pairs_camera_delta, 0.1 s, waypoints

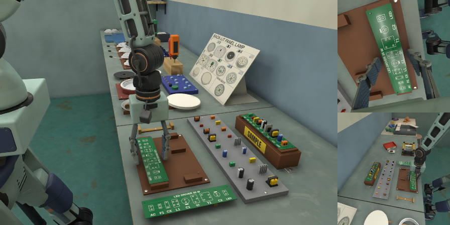R -53 122 734, 0 89 45, -97 12 -23, 70. Base. Camera 467, 0 -90 -45

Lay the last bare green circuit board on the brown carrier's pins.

position x=+0 y=-9 z=-4 rotation rx=+0.1 ry=+0.0 rz=-0.1 | base forward=+0 left=+0 turn_left=+0.0
